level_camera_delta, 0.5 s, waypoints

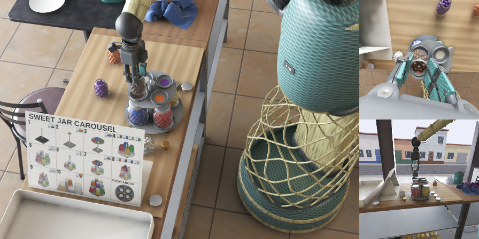R -188 1303 1173, 0 100 -1, 46 1 89, 38. Base. Camera 2388, -2 80 60, 100 3 0

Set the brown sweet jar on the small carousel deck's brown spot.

R500508502500500500485 B500500500
